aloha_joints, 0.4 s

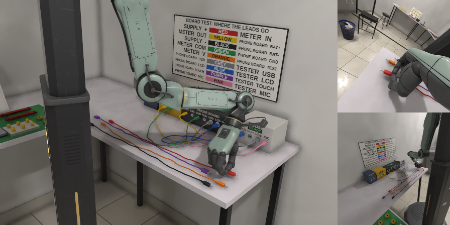R joints 10 5 79 -26 -112 145, 382 -159 13, 2 -10 -99, -92 -40 2, 0, tips 22 43 129, 25 62 131, 9 52 81, -13 48 73. Torso joints 801. Base. Camera -195 -1003 643, 36 85 -38, 93 -38 3
[0.171, 0.086, 1.372, -0.453, -1.960, 2.525, 0.00, 0.022, 0.043, 0.129, 0.025, 0.062, 0.131, 0.009, 0.052, 0.081, -0.013, 0.048, 0.073, 0.801, 0.000, 0.000, 0.000]

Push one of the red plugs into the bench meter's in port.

[0.058, -0.078, 1.689, -0.541, -1.919, 2.335, 0.00, 0.022, 0.048, 0.127, 0.026, 0.058, 0.129, 0.008, 0.053, 0.081, -0.013, 0.050, 0.073, 0.801, 0.000, 0.000, 0.000]
